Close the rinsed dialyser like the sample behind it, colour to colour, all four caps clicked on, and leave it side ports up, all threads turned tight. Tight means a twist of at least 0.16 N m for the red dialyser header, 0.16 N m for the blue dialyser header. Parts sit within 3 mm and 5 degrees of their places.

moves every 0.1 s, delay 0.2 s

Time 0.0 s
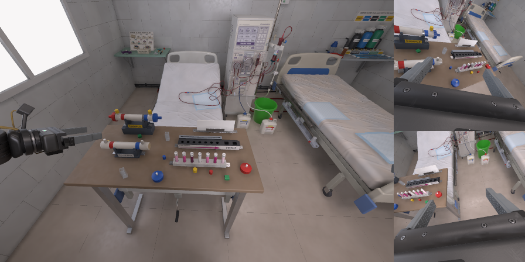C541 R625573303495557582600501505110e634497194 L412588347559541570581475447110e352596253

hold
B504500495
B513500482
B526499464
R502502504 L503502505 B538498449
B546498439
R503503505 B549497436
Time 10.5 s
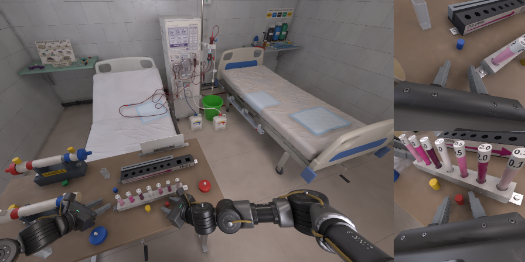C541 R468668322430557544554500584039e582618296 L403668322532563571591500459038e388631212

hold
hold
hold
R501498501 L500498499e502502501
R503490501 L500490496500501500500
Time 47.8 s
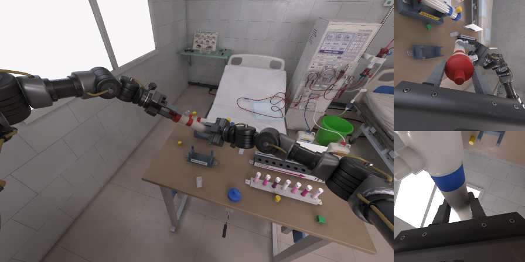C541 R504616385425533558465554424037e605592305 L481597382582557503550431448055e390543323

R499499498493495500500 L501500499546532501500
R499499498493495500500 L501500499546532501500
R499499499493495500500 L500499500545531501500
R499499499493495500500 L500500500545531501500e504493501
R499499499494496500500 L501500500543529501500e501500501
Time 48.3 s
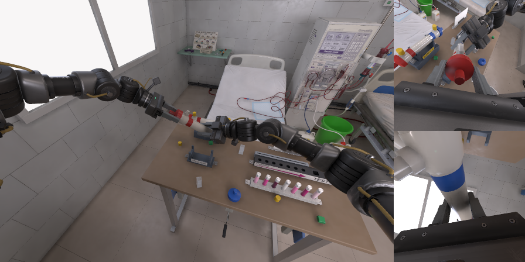C541 R503617384420539546472543414037e603587308 L481597382582557503502502400055e391537323

R500499499496497500500 L501500500527519501500
L500500500510507500500
hold
hold
L500500500500499500510
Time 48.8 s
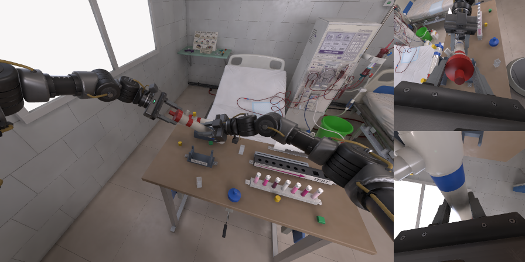C541 R503617384418543538477537410037e601584310 L481597382582557503469548418055e392536323

hold
hold
hold
R500500500501501500500 L501500499497498500500
R500499500503503501500 L501500499482488499500
R501499500506504501500 L500499499466476499500
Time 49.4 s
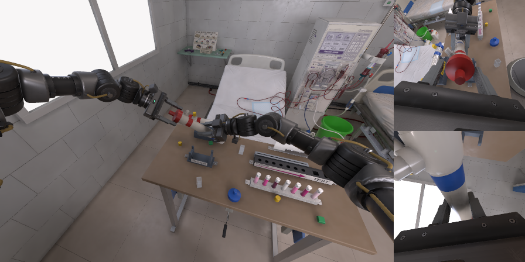C541 R503617384418543538478537410037e601584310 L481597382582557503470547417065e392536323

R501499501508505501500 L499499500458470499500
R500498501508505500500e505507495 L500500499456470499500
R500499501507505500500 L500500500456470499500
R501499500507505501500 L500500500456469499500
R501499500508505501500 L500500500456469499500
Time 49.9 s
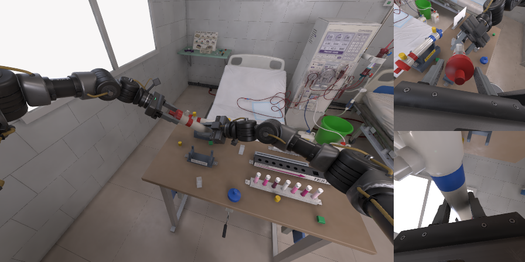C541 R503617385421538548471546416037e603588308 L481597382582557503509493401065e390541323

R501498501508506501500 L501499499456469499500
R500498500508505500500 L501499499457470499500
R500499500508505500500 L500500499456469499500
R500499500508505501500 L499500500455469498500
R500499500507505501500 L500500500456469498500e500509500
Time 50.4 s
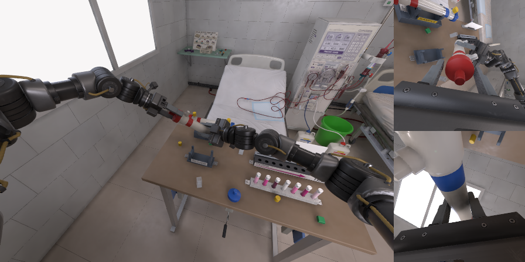C541 R503616385426529561463558427037e605595304 L481597382582557503554424464065e389548324

R501498500507505500500 L500500500456470499500
R501498501508506500500 L500499499456470499500
R500498500508506501500 L500500499456470499500
R500498500508505501500 L500499500456469499500
R500498500508505501500 L500500500456469499500
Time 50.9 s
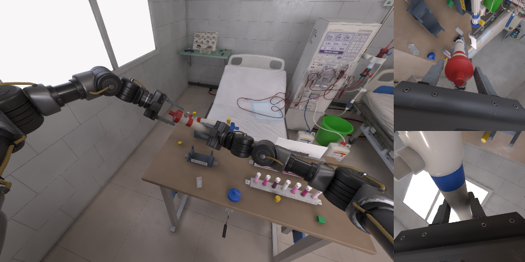C541 R504616386432521571456566439037e604600301 L481597382582557503548428550065e389553324

R501499500507505501500 L500500499456470499500
R501499500507505500500e494509497 L501500499456470499500
R501498501508505500500 L501499499456469499500
R500499501508506501500 L501500499456469499500e502508501
R500499500508506501500 L500500500456469498500
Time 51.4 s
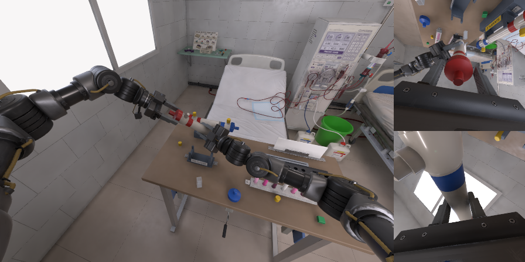C541 R504616386439510579451573453037e601606299 L481597382582557503501495600065e391559325

R500498499508505500500 L500500500455469498500
R501498500507505500500 L499499499456470499500
R501499500507505501500 L500499499456470499500
R501498500507505501500 L501499500459472499500
R501498500505503500500 L501500500474482499500
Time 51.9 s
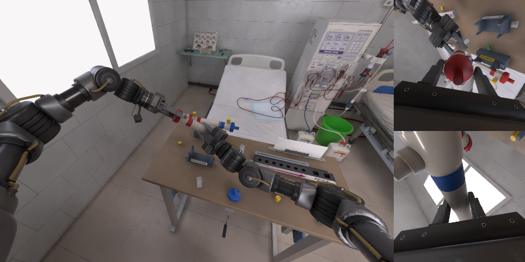C541 R504615386447498585447578469037e596612296 L481597382582557503452566558065e392564325

hold
L500500499499499500500
R500499499 L500500499500500500500
hold
hold
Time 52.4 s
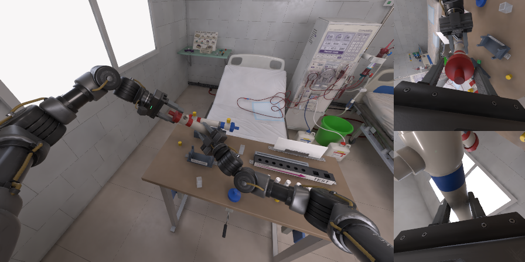C541 R505615387451492587445580477037e593615295 L481597382582557503443581513065e394567326

hold
L500499499500500500485
hold
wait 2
L500500500
L500500500500500500494
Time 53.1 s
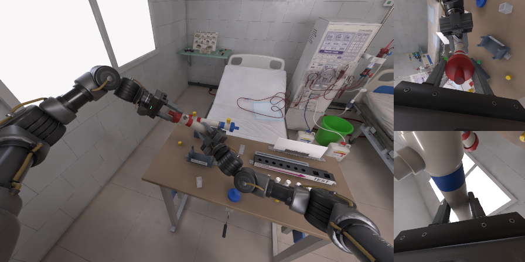C541 R504615386451492587445580476037e593615295 L481597382582557503443581513055e394567326

R500500500499499500500 L500500500510507500500
R499500499496497500500 L500500499527519501500
R499500499493495500500 L500499499539527501500e494488497
R499500499492495501500 L501499499543530501500
R500500499493495501500 L501499500544530501500
R500500499493495501500 L501500500544531501500
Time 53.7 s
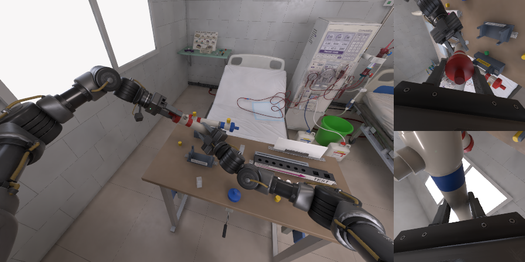C541 R504615386446500584447578467037e597612297 L481597382582557503456560567055e392563325

R499500499492494500500 L500500500544531501500
R499499499493494501500 L500500500543530501500
R499500498493494501500 L500500499544530501500
R499499498493495501500 L500500499544530501500
R500499498493495500500e507485506 L500500500544530501500
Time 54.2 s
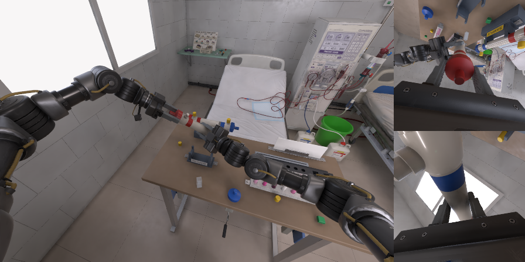C541 R504616386440510579451573453037e601607298 L481598382582557502501494600055e391559325

R500499499493494500500 L500500500544530502500
R499500499493494501500 L500500501544529502500e497486499
R499500498493495501500 L500500500544530501500
R499499497493495501500 L500499500545530501500
R500499498493494500500 L501499500545530501500
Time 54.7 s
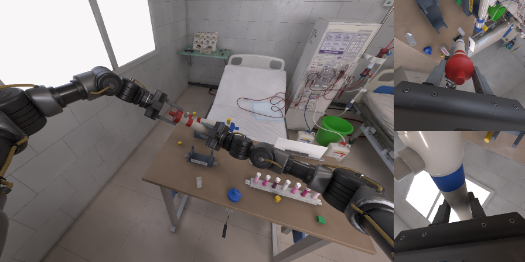C541 R503616386433521571456566439037e604600301 L481598382582557502548429551055e390553324

R500500498493494500500 L501500500544530501500
R500500498493494500500 L501500500543530501500
R499500498493494500500 L501500500544530501500
R499500498493494500500 L500499500543530501500e501487499
R499500498493495500500 L500499499543530501500
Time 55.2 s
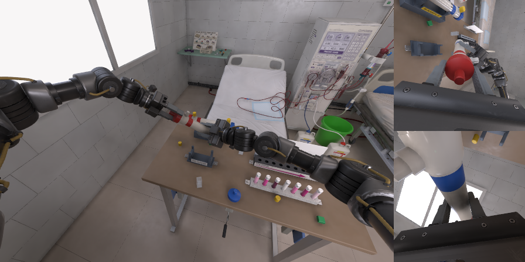C541 R503616385426531560463556425037e605593305 L481598382582558503550432447055e389547324

R499500498493495500500 L501499499543530501500
R500500498493494500500 L501499500544531501500
R500500498493495499500 L501499500544531501500
R500500499493495499500 L500500500543530501500
R499501499493494499500 L500500499543530501500
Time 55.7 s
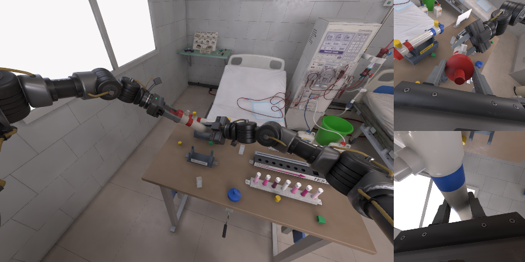C541 R503616385421537549470546416037e604589307 L482597382582557503510491401055e390541323

R500500499494496499500 L500500499536525501500
R500500498495498499500 L500499499524517501500e503492500
L500500500513509500500
R501499499498499500500 L500500500506504500500
hold
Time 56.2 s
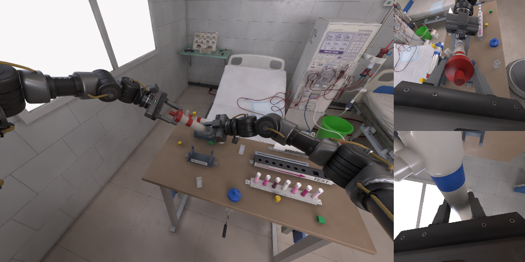C541 R503617384418542539477538410037e602584310 L482598381582557503469548418055e392537323

R500499500499499501500
hold
R500499499
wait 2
R500498499
hold
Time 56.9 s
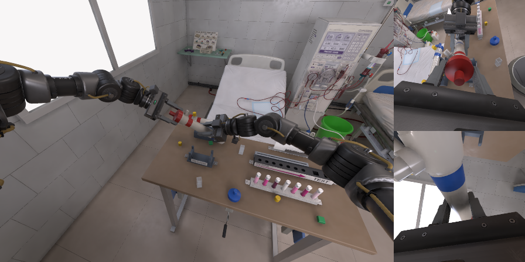C541 R503617384418543538477537410037e601584310 L482598382582557503468550419055e392537324

hold
R500499498
hold
L500500500501500500510
hold
hold
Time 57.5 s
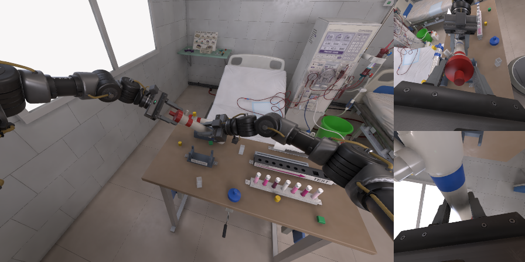C541 R503617384418543539477537410037e601584310 L482598382582557502468550420055e392537324

hold
hold
R501499500502501500500 L501499499502501500500
R501499500503502500500 L501499499504503500500
R500499500503503500500 L500499499505504500500
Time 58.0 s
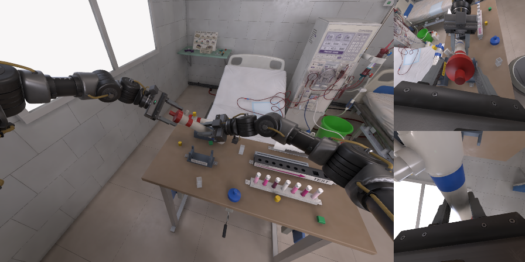C541 R503617384418543538477537410037e601584310 L482598382582557503468551420065e392537323

R500499500503502500500 L500499500505503500500
R500499500502501501500 L500500500504502500500
hold
R500499500501500500500
hold
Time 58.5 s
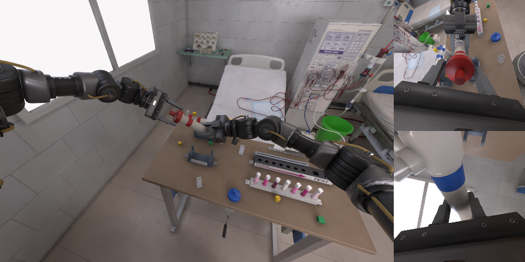C541 R503617384419540543474541412037e602586309 L482598382582557503464557426065e392536323

hold
L500499499500500500484
hold
hold
L500500500
L500500500502501500500
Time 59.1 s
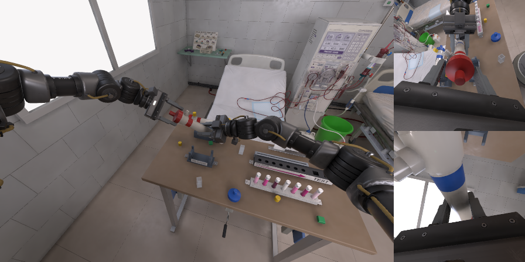C541 R503617384419540543474541413037e602586309 L482598382582557503464557426056e392536323

R500499498498499500500 L500500500513509501493
R500499498495497500500 L500500499524517501500
R500499498494496500500 L501499499524517501500
R500500499 L500500500516511500500
R499500499497499501500 L500500500508506500500
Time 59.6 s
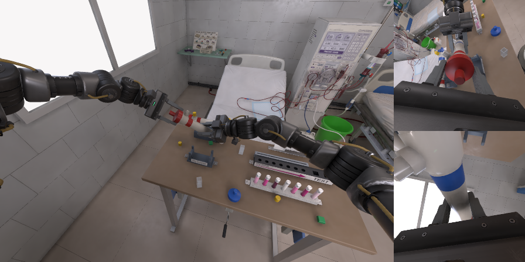C541 R503617384419541541475540412037e602585309 L482598382582557503455567441056e393535324

hold
R500499499
hold
L500499499502501500510
hold
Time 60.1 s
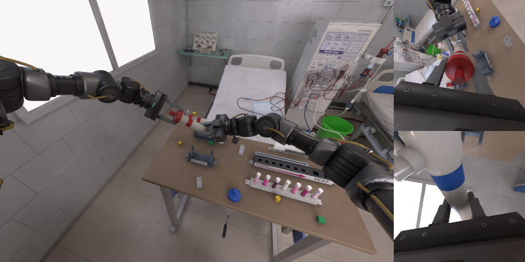C541 R503617384418543539477537410037e601584310 L482598382582557503450574455055e394534324

hold
hold
L499499500499499500500
L491493499493495500500
R500499499501500500500 L482487499487490499500
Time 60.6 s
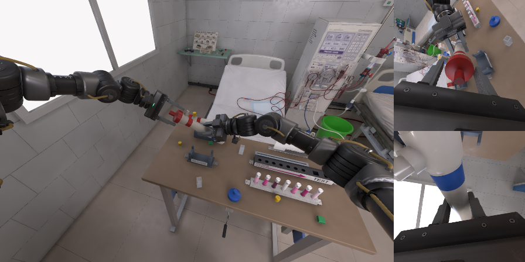C541 R503617384418543538477536409037e601584310 L481598382582557503450575457065e393534324

R500499499 L475482498481487499500
L473481497477484499500
L480485491478479500500
R500500500501501500500 L488492484481475501500
R501504499502502497500 L498496478484472500500
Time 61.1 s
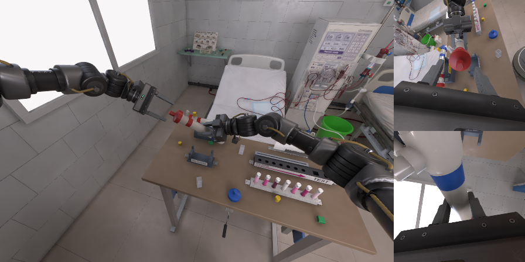C541 R503617384418543538477537410037e601584310 L471590381582557504465557426065e386533319

R501509499502504493500 L505501476486469499500
R501516500503507489500 L509502483487468498500
R501521501504509487500e495498503 L510503493487468497500
R502523501505509486500 L511504507488468495500
R503523502505510485500 L513503518489467493500
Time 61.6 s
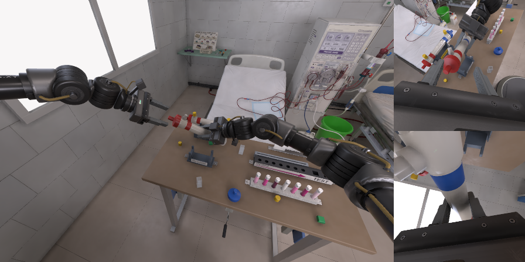C541 R503622384427551546475543413037e601584311 L472590372574560531513533406065e374532310

R503523501505510485500 L514503527490468490500
R502522500505510485500 L514502529491470489500
R503522500504510485500 L510502525492474489500
R502522500504509486500 L507500518493480490500
R502520500505509486500 L503500509495489494500
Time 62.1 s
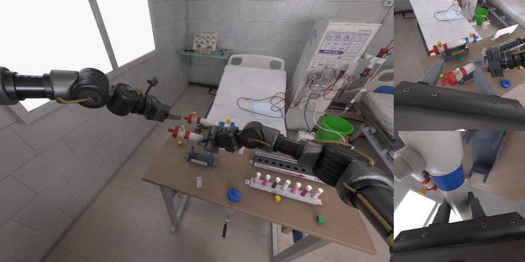C541 R504635385453562562474558423037e595584312 L478591382557558558566509425065e382532316

R502519499505509486500
R502520499503507489500e480504503
R501521499502504493500 L499500499501500500500
R501522500501502497500
R501522499
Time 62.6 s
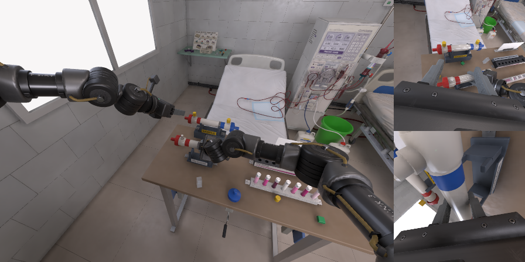C541 R506646385478566572478569431037e584587314 L480591386553557562576499435065e387532319

R500517499
R500513499
R500512499 L500499499
R500510499
R500506499
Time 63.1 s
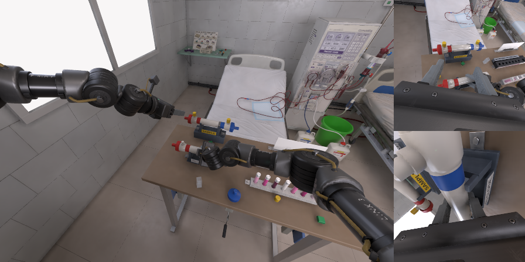C541 R506656385480566573478569431037e580592313 L479592386553557563576500435065e387532319

R500506499500500500500
hold
hold
hold
hold
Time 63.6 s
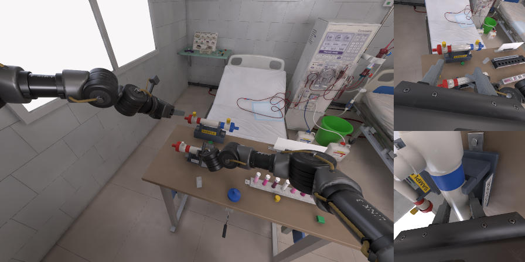C541 R506657386480565574479571432037e580593313 L479591386553557563576500435065e387533320

L500500502
L500501503
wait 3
L500501501
Re500501501 L500504501e501500500
R500505499e501504501 L500507501e501503500
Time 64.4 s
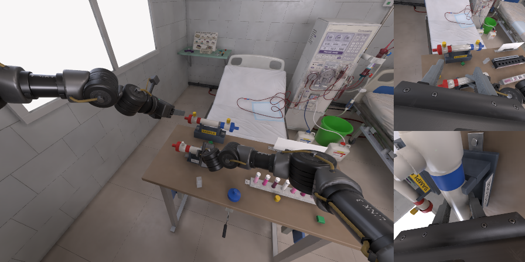C541 R506657386480565574479571432037e580593313 L479592387553557563576500435065e387533320

Re502508501 L500511501e500509499
Re503510502 L500514501e500513500
Re503511502 L500516500e500516500
Re503512502 L500517500e500518500
Re502513502 L500519501e500519500
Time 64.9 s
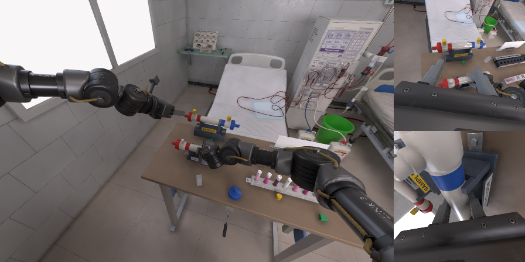C541 R506652385480565574478570432037e581589314 L479592387553557563576500435065e387531320

Re502513502 L500521501e500520500
Re502513502 L500521501e500521500
Re502513502 L500520500e500520500
Re501514502 L499519500e500519500
Re501512502 L500517500e500517499
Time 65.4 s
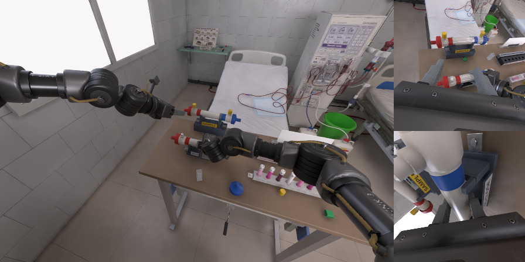C541 R506640385481565574478570432037e582585315 L479592387553557563576500435065e387532320

R499506500e500510502 L500515501e500515500
Re500509501 L500513501e500513500
L500509501e500509500
L500506501
hold
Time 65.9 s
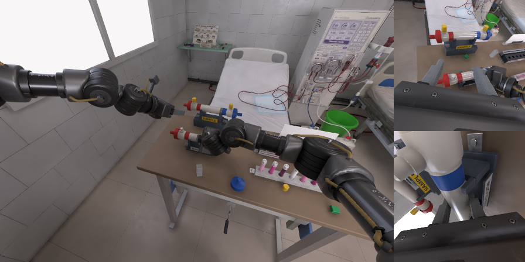C541 R506632386481565574478570432037e582582317 L479591387553557563576500435065e387532320

hold
hold
L497506510500503500478
L493512521500507500500
L490517532500511500500
L488522538500513500500
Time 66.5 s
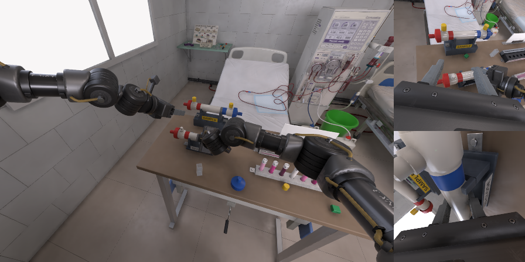C541 R506632386481565574478570432037e582582317 L479593389555557561574500433065e386534320

L489528538500515499500
L490534534500516498500
L492541528500516497500
L494546519500515497500
L497548510501514497500
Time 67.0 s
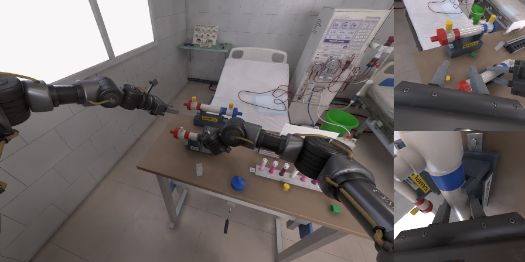C541 R506632385480565574478570432037e582582317 L473605406568557546557499418043e391545325

L500546503501513498500
L501537500502511498500
L501526500502508499500
L500515500
hold
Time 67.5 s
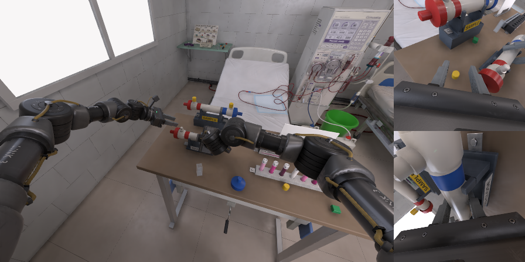C541 R506632385480565574478570432037e582582317 L472629410581552527532499405043e404567331

hold
L499500501500500500500
hold
L500502502
L503511502
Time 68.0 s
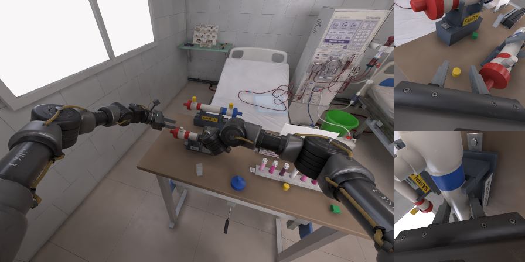C541 R506632386480565574478570432037e582582317 L472632410581552526530499405043e404568331

L506520502
L506522503501500499500
L505519503
L504517502500500500500
L504514502
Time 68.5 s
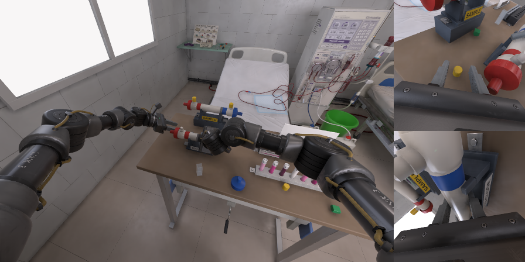C541 R506632385480565574478570432037e582582317 L474638411582552526530500405043e408574331

L503509502
hold
hold
L499500501
hold
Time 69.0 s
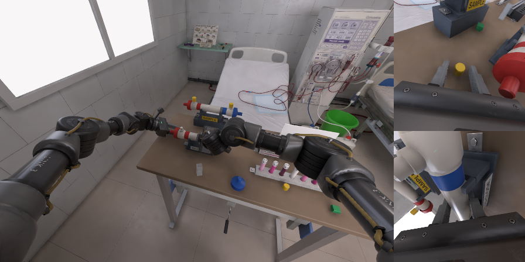C541 R506632386480565574478570432037e582582317 L476643412582552526530500405043e412579331

hold
L500501501500500500460
L500501501500500500460
L500501500500500500460
L500501500500500500466
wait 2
